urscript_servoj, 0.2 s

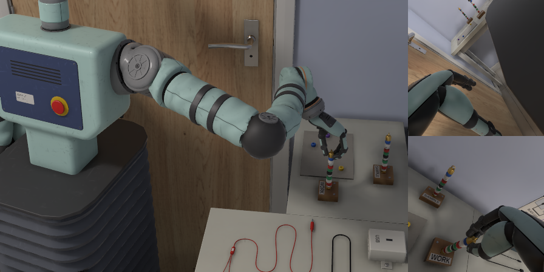R joints -36 74 29 119 81 -117 147, 242 -605 132, 0 0 -100, -12 -99 0, 8, tips 7 29 104, 21 47 105, 6 52 106. L joints -8 -2 -24 144 66 -130 10, 249 60 81, 0 0 -100, -42 91 0, 81, tips 13 10 103, 18 -89 104, 3 -90 105. Torso joints 254. Base. Camera -1062 -901 1102, 74 36 -57, 42 -91 -4
servoj([-0.6320, 1.2929, 0.5113, 2.0745, 1.4179, -2.0414, 2.5645]) # right
rq_move(229) # right
set_thumb([0.007, 0.029, 0.104]) # right
set_index([0.021, 0.047, 0.105]) # right
set_middle([0.006, 0.052, 0.106]) # right
servoj([-0.1423, -0.0321, -0.4218, 2.5088, 1.1606, -2.2717, 0.1797]) # left
rq_move(0) # left
set_thumb([0.013, 0.010, 0.103]) # left
set_index([0.018, -0.089, 0.104]) # left
set_middle([0.003, -0.090, 0.105]) # left
set_torso([0.254])
set_base([0.000, 0.000, 0.0000])

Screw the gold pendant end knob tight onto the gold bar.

servoj([-0.6467, 1.2791, 0.5408, 2.0870, 1.4062, -2.0288, 2.5139]) # right
rq_move(202) # right
set_thumb([0.009, 0.024, 0.104]) # right
set_index([0.021, 0.054, 0.104]) # right
set_middle([0.006, 0.057, 0.105]) # right
set_base([0.000, 0.000, -0.0004])
